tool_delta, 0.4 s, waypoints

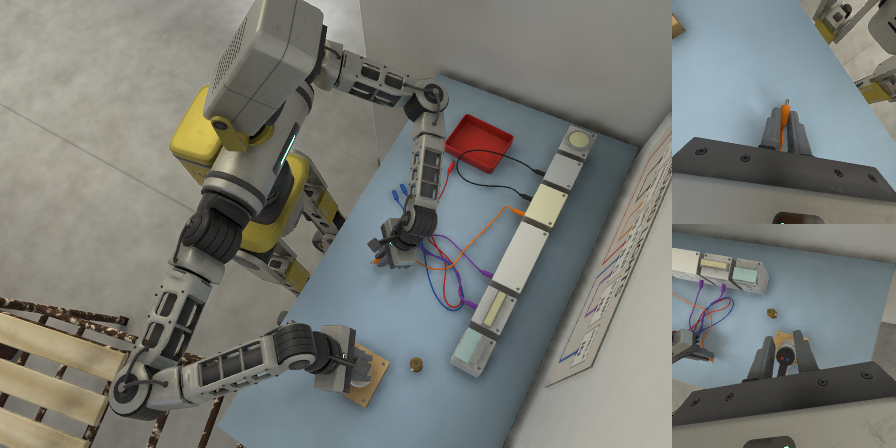R -89 1005 137, 45 89 -5, -12 0 -99, 27. L -59 1217 428, -46 88 -8, -18 0 98, 11. Base. Camera 1274, -13 91 40, 99 14 0

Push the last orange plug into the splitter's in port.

R500500500 L476494450524500454489 B500500500
